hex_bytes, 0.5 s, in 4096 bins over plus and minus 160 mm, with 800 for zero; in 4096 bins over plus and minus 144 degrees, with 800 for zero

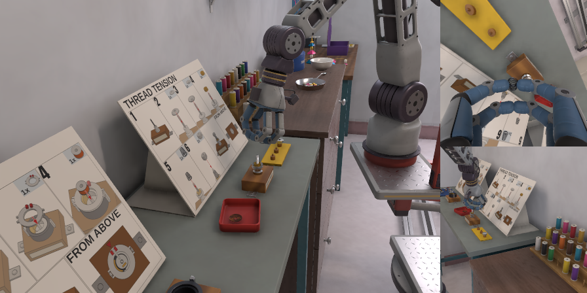R 68 385 862, -29 94 -17, 49 0 -87, 10, tips 19 -13 131, 18 13 131, -18 6 127, -18 -7 127. Base. Camera 484, -3 41 91, 100 7 0

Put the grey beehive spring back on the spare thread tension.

66696E8F67FF7FD7EAFFF800800800800800800800800800800800800800800800
